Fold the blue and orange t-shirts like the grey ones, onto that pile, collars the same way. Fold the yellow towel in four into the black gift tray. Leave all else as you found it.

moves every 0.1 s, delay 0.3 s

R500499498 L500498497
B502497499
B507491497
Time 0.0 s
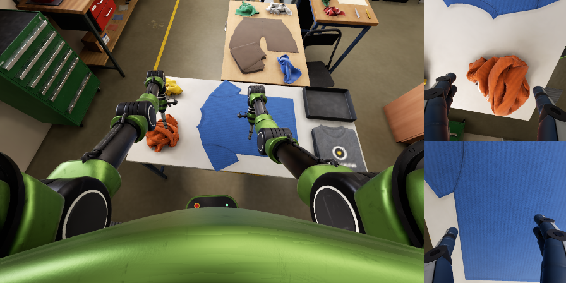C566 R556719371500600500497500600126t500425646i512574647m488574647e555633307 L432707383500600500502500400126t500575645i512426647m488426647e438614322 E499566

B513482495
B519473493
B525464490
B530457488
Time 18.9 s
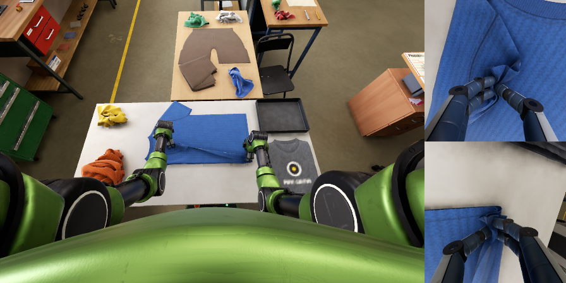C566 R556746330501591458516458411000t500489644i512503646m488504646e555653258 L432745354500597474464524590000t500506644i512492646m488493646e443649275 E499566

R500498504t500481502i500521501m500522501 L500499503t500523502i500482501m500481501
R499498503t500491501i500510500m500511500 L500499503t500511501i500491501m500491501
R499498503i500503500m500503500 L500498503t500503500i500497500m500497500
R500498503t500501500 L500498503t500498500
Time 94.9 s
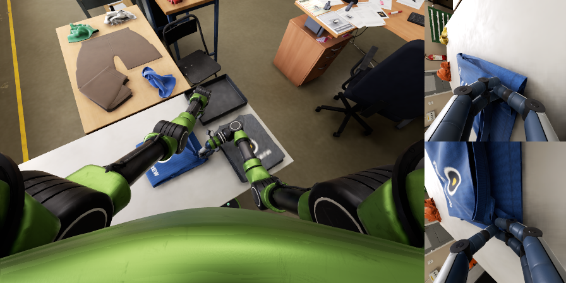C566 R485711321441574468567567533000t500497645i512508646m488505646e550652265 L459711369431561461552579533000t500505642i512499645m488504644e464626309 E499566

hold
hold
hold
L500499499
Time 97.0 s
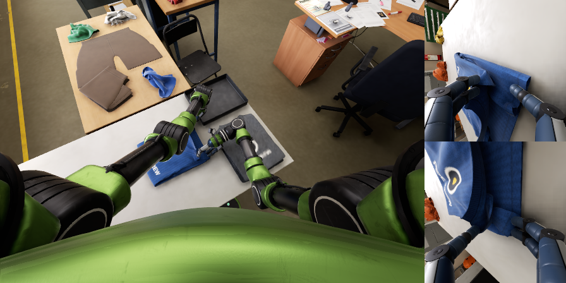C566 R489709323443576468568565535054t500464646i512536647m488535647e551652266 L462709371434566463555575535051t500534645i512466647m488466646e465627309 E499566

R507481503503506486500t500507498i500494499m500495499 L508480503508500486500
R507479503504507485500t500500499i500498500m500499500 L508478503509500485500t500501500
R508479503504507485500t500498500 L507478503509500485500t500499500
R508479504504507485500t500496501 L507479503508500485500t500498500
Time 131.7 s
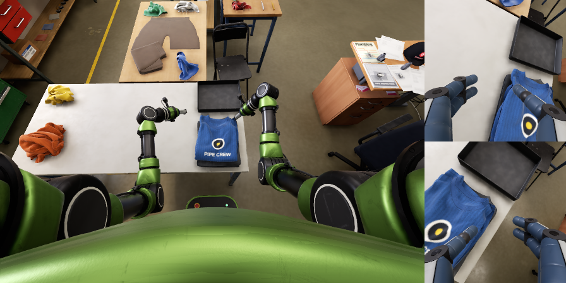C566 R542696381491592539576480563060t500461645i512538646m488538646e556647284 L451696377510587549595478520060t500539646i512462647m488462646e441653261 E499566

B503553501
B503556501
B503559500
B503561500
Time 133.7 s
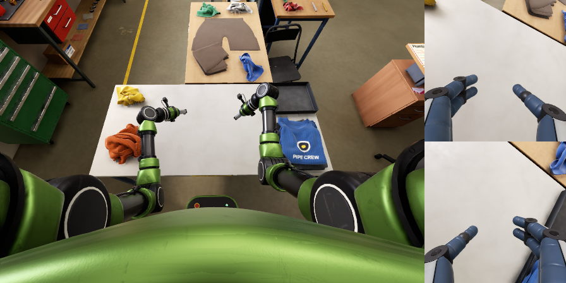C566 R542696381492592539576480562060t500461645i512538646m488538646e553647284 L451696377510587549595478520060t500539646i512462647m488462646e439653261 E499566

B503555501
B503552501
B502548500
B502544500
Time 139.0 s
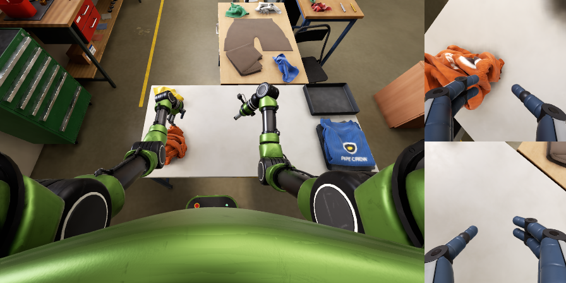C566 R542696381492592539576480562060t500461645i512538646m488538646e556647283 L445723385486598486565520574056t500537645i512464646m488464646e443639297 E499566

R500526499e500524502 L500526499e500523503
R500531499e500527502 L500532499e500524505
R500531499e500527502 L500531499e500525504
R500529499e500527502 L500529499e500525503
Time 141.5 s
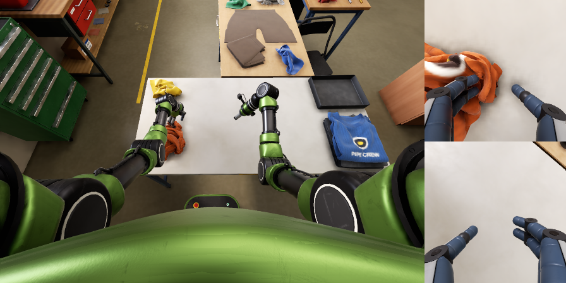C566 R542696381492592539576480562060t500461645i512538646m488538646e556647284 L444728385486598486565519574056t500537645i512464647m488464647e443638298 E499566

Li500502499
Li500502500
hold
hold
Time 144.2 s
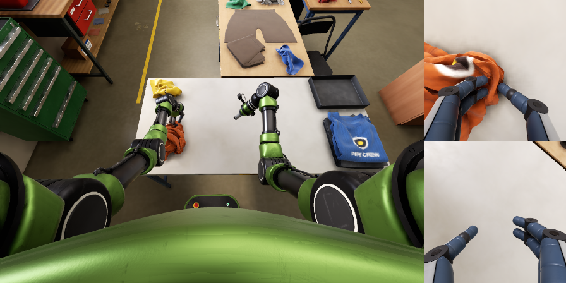C566 R542696381492592539576480562060t500461645i512538646m488538646e556647284 L444728385486598486565520574016t500513646i512479647m488481647e443637299 E499566

Lt500493499i500502499m500507499
Lt500493499m500507499
hold
Lt500498499m500502499
Lt500486492i500513496m500512495
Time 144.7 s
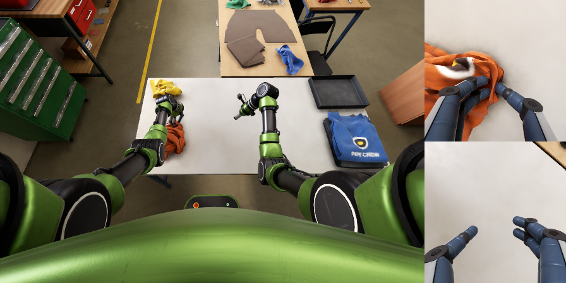C566 R542696381492592539576480562060t500461645i512538646m488538646e556647284 L444728385486598486565520574007t500507646i512479647m488486647e443637299 E499566

Lt500475484i500522491m500521490
Lt500470479i500527488m500526487
Lt500472481i500524490
L500501498
hold
L499500497
hold
L499501497
hold
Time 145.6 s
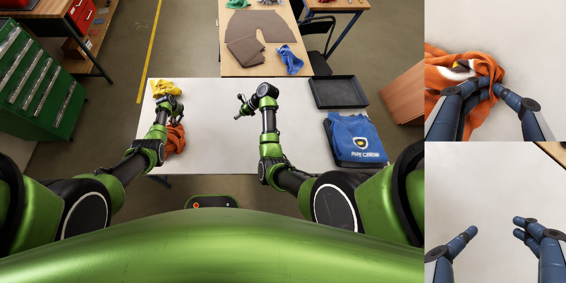C566 R542696381492592539576480562060t500461645i512538646m488538646e556647284 L444728384486598486565520574001t500503644i512484646m488487646e443637299 E499566

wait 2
L499501497
hold
L499500497
hold
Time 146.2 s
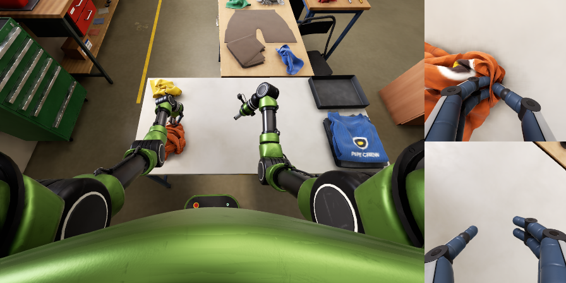C566 R542696381491592539576480562060t500461645i512538646m488538646e556647284 L444728384486598486565520574001t500503644i512484646m488487646e443638298 E499566

L499501497
hold
hold
hold
hold
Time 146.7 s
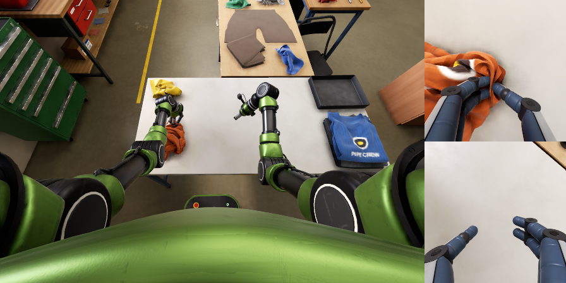C566 R542696381491592539576480562060t500461645i512538646m488538646e556647284 L444728384486598486565520574000t500503644i512484646m488487646e442638298 E499566

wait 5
R500498499 L499500498
R500494499e500494502 L499496498e499494502
R500486499e500486502 L499488498e499486502
R500477499e500478502 L500478498e500479501
R500469499e500474502 L500470498e500475499
R500468499e500472502 L500468498e500474499
R500470499e500472502 L500469498e500473501
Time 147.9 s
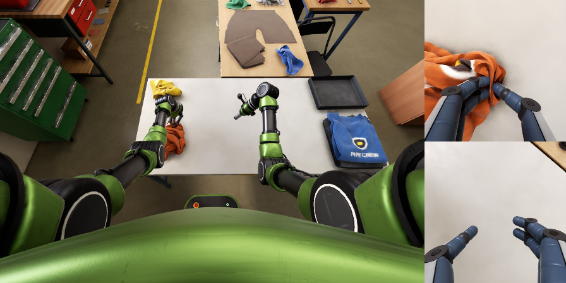C566 R542696381492592539576480563060t500461645i512538646m488538646e556648284 L443728383486598486565520574000t500503644i512484646m488487646e442639297 E499566

R500472499e500472502 L500472499e500472502
R500474499e500473502 L500473499e500471503
R500475499e500473502 L500474499e500471504
R500479499e500473501 L500478499e500469506
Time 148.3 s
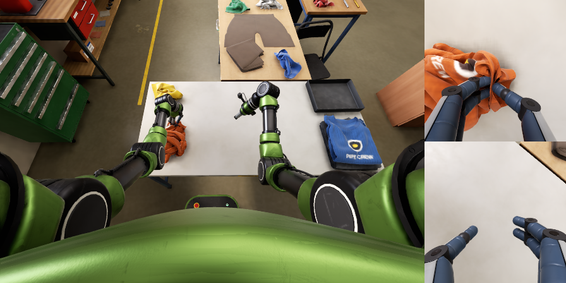C566 R542694381492592539576480562060t500461645i512538646m488538646e556648284 L443727383486598486565519574000t500503644i512485646m488487646e443640296 E499566

R500486499e500480501 L500486499e500476506
hold
hold
hold
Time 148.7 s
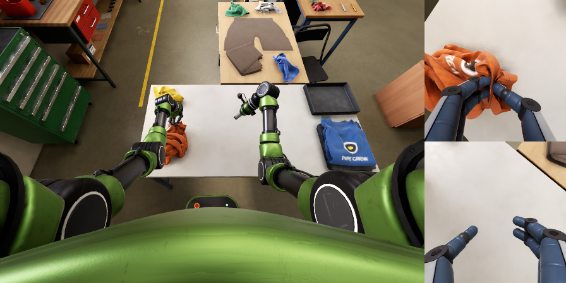C566 R542695381492592539576480562060t500461645i512538646m488538646e556647284 L443728383486598486565520574000t500503644i512485646m488487646e443639297 E499566

hold
hold
R504495496502503500500 L502478498505505498500
R508491493503506500500 L504457497509510496500
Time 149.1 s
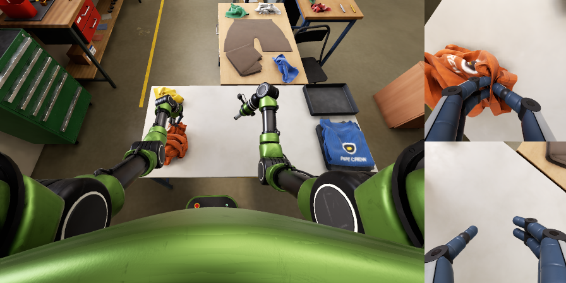C566 R542696381492592539576480562060t500461645i512538646m488538646e556647284 L443729383486598486565520574000t500503644i512485646m488487646e442638297 E499566

R511487490504508500500 L507441495512513495500
R512485489505508500500 L509435494512514495500
R513485488505508501500 L510434494511513495500
R513485489504508501500 L511434495510513495500
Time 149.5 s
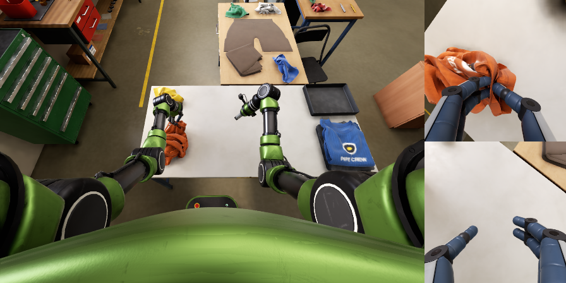C566 R544695380493591541578479559060t500461645i512538646m488538646e557647281 L444721383488599493570513570000t500503644i512485646m488487646e442641292 E499566

R512486489504507500500 L512435495510512495500
R512485489504507500500 L512435496510512495500
R512485487504507501500 L513435495510512497500
R512484486505507502500 L513435494511511498500
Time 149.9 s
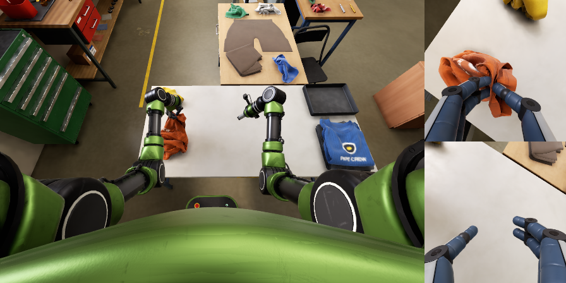C566 R548690377496589546583477551060t500461645i512538646m488538646e557650276 L448699383494600507580501560000t500503644i512485646m488487646e442647282 E499566

R511485485506508504500 L515436493512511501500
R512484484507508505500 L516436493513510502500
R512484484507508505500 L517437494513509503500
R511484483507507505500 L517437494513508504500
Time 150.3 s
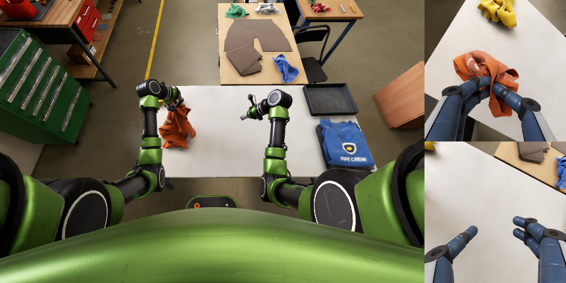C566 R552685373499586551587476542060t500461645i512538646m488538646e557651269 L452678381499598520587491549000t500503644i512485646m488487646e442648278 E499566

R511484483506507505500 L518438494513508504500
R511484482506507505500 L518437493513508504500
R511484482506507505500 L518438493512508503500
R511484482507506505500 L519438493512508503500
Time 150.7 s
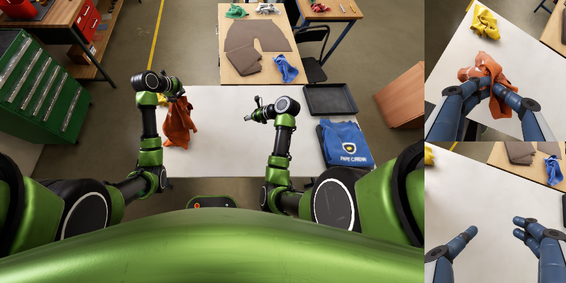C566 R556679368499581558592479532060t500461645i512538646m488538646e557653259 L459655380498593537592488536000t500503644i512485646m488488646e444648278 E499566

R511484482507506505500 L519438493512508503500
R511484482507507505500 L519437493513508504500
R510485482506507505500 L518438492513508504500
R510485483507507505500 L517438492513508504500
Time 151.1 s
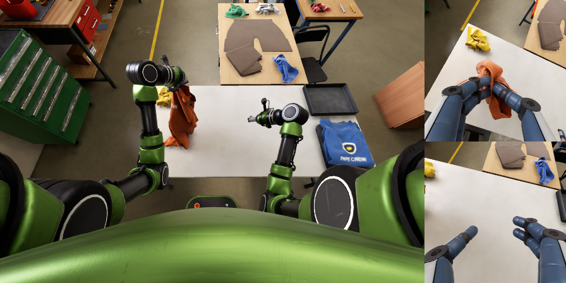C566 R560674363499577563595482524060t500461645i512538646m488538646e556654253 L464636379498587548595487527000t500503644i512485646m488488646e445647281 E499566

R510485483507506505500 L517438492514507504500
R510485484507505505500 L517438493514506504500
R511485484507504505500 L517438493515504504500
R511486485508504504500 L516437493516503504500
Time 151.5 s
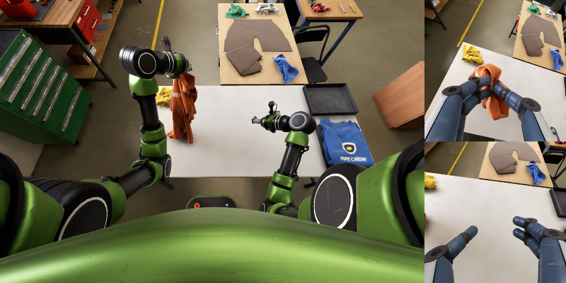C566 R563669358500572569598486515060t500461645i512538646m488538646e554654245 L470616377500579561598488516000t500503644i512485646m488488646e448644288 E499566

R511487485508504504500 L516437492516503504500
R510487485508503504500 L516437492517503504500
R510486485508503504500 L516438492517503505500
R510486485508503504500 L516438492517503505500
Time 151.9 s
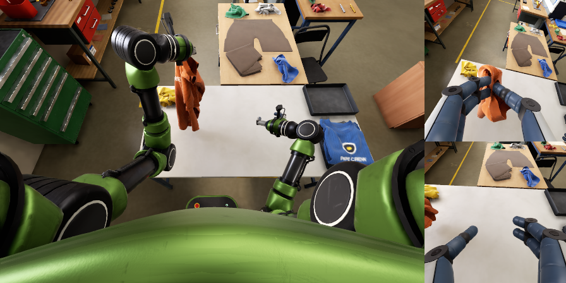C566 R567664353499566575599490510060t500461645i512538646m488538646e550653239 L476595375499567574599490510000t500503644i512485646m488488646e452639297 E499566

R510487485508504504500 L515438492517503505500
R510487486508504504500 L514438492517503504500
R510488486508504504500 L514438492518504504500
R509489487508503504500 L513441492517503504500
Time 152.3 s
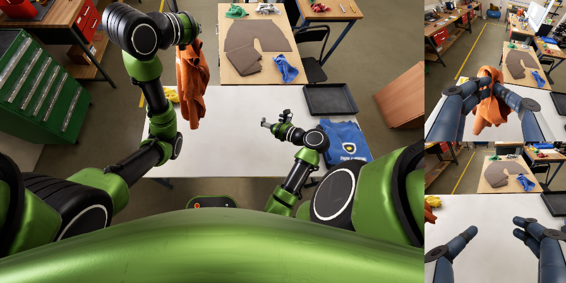C566 R571659348499558581600495505060t500461645i512538646m488538646e545652233 L482572373499550587600495504000t500503644i512485646m488488646e460629308 E499566

R506492490506502503500 L509457493513502503500
hold
L501491497503501501500
hold
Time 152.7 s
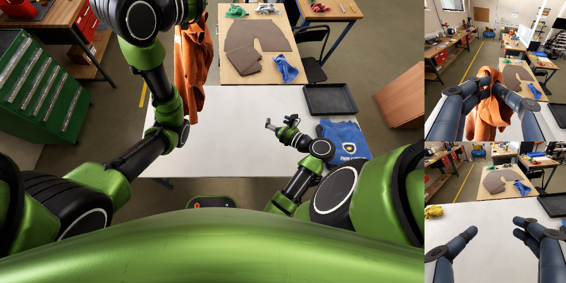C566 R574656344500551586600499501060t500461645i512538646m488538646e541651231 L486552372500533594600499500000t500503644i512485646m488488646e467620315 E499566

R499499499 L499499499
hold
hold
hold
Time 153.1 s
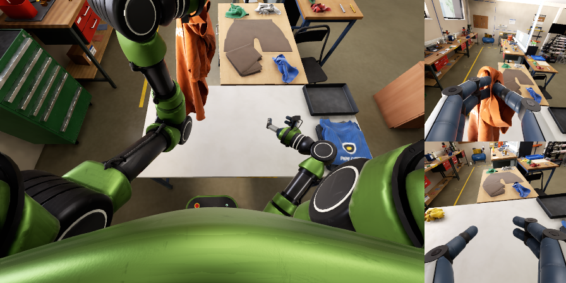C566 R574656344500550586600500500060t500461645i512538646m488538646e540651230 L487550371500531595600500500000t500503644i512485646m488488646e468619315 E499566

hold
hold
hold
hold
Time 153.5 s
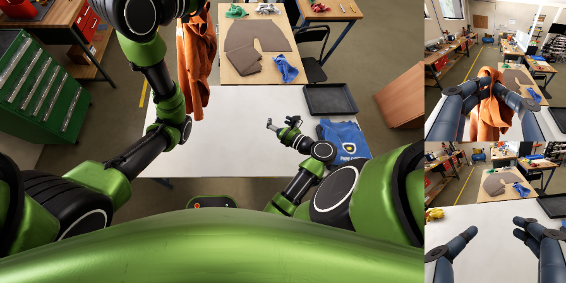C566 R574655344500550586600500500060t500461645i512538646m488538646e540651230 L487550371501531595600500499000t500503644i512485646m488488646e468619315 E499566

hold
hold
hold
hold
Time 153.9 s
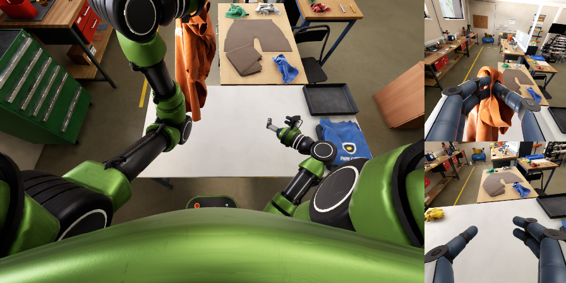C566 R574655344500550586600500500060t500461645i512538646m488538646e540651230 L487550371501531595600500499000t500503644i512485646m488488646e468619315 E499566

E501487
E503465
E505445
E505442
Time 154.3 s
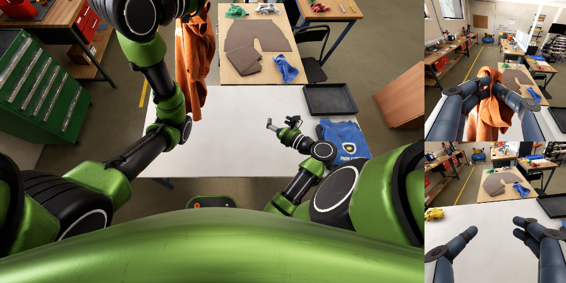C566 R574655344500550586600500500060t500461645i512538646m488538646e540651230 L487550371501531595600500499000t500503644i512485646m488488646e468619315 E499566

E504460
hold
hold
hold
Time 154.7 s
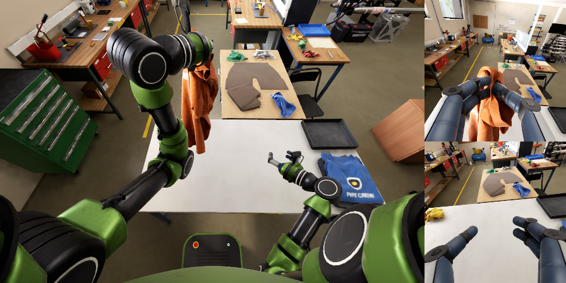C553 R576659338501550586600500498060t500461645i512538646m488538646e540655226 L489554368502531595600500498000t500503644i512485646m488488646e469623312 E500553

hold
hold
hold
hold
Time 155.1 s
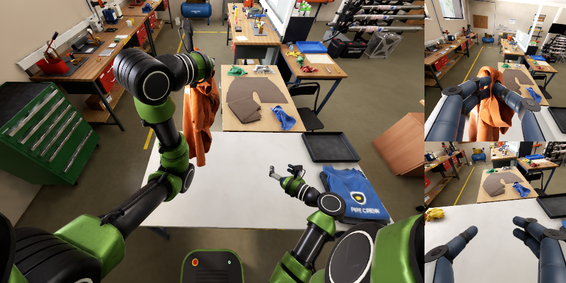C552 R577660338502550586600500498060t500461645i512538646m488538646e540655225 L490555367503531595600500497000t500503644i512485646m488488646e470623312 E500552

hold
hold
hold
hold
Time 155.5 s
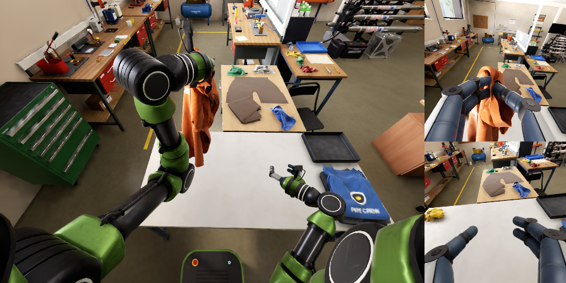C552 R577660338502550586600500498060t500461645i512538646m488538646e540655225 L490555367503531595600500497000t500503644i512485646m488488646e470623312 E500552

hold
hold
hold
hold
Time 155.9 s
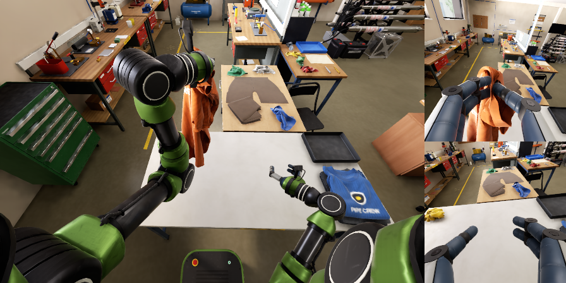C552 R577660338502550586600500498060t500461645i512538646m488538646e540655225 L490555367503531595600500497000t500503644i512485646m488488646e470623312 E500552

hold
hold
hold
hold
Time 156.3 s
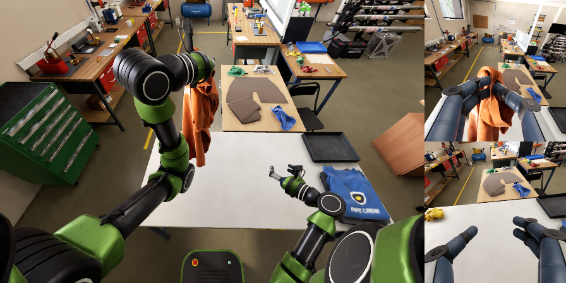C552 R577660338502550586600500498060t500461645i512538646m488538646e540655225 L490555367503531595600500497000t500503644i512485646m488488646e470623312 E500552

hold
hold
hold
hold
